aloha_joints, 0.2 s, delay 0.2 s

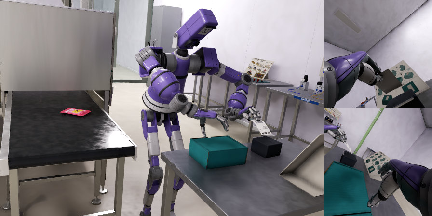R joints 131 31 -146 75 44 35 57, 625 -91 178, 21 42 -88, 40 79 47, 87, tips 15 -4 125, 21 98 125, 4 98 125, -13 99 122. L joints 55 74 -84 117 -75 -79 133, 477 313 165, 94 8 -34, -34 -2 -94, 0, tips 15 -40 124, 23 -51 125, 6 -52 124, -10 -41 58. Torso joints 435. Base. Camera 1661 -908 612, -86 44 -26, 43 90 9
[0.956, 1.290, -1.470, 2.039, -1.317, -1.383, 2.320, 0.00, 0.015, -0.040, 0.124, 0.023, -0.051, 0.125, 0.006, -0.052, 0.124, -0.010, -0.041, 0.058, 2.291, 0.543, -2.544, 1.309, 0.775, 0.610, 0.991, 0.91, 0.015, -0.004, 0.125, 0.021, 0.098, 0.125, 0.004, 0.098, 0.125, -0.013, 0.099, 0.122, 0.435, 0.000, 0.000, 0.000]

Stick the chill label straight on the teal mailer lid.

[1.017, 1.218, -1.504, 2.079, -1.275, -1.380, 2.209, 0.00, 0.015, -0.046, 0.122, 0.022, -0.047, 0.124, 0.006, -0.049, 0.123, -0.010, -0.043, 0.056, 2.296, 0.544, -2.545, 1.311, 0.775, 0.610, 0.993, 0.91, 0.015, -0.004, 0.125, 0.021, 0.097, 0.125, 0.004, 0.098, 0.126, -0.013, 0.098, 0.122, 0.434, 0.000, 0.000, 0.000]
